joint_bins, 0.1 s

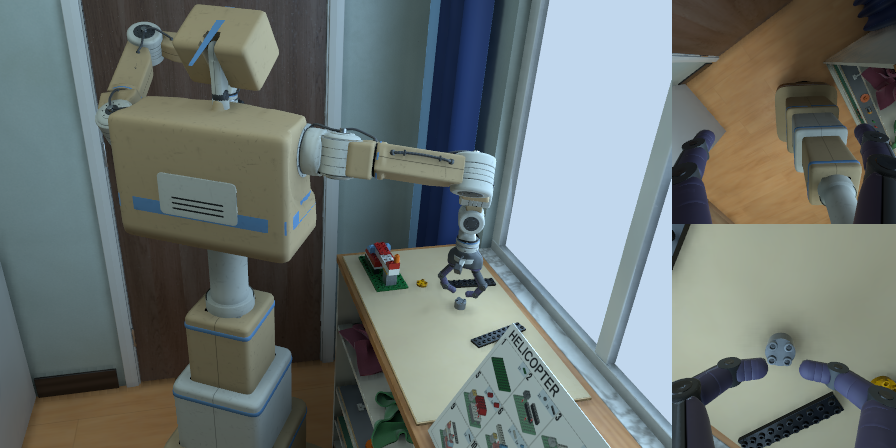R joints 76 83 -110 90 -55 -2 17, 246 -570 916, 0 0 -100, 18 98 0, 25, tips 0 -21 129, 0 20 130. L joints 121 19 -105 102 -79 27 -98, 374 166 1182, 0 0 -100, 0 -100 0, 126, tips 0 75 146, 0 -74 147. Torso joints 648. Base. Camera -1194 -644 1857, 85 25 -46, 30 -95 3

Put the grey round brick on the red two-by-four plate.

127 128 128 127 129 128 129 51 128 128 128 128 128 128 128 128 128 128 128 128 128 255 128 128 128 128 128 128 128 128 128 128
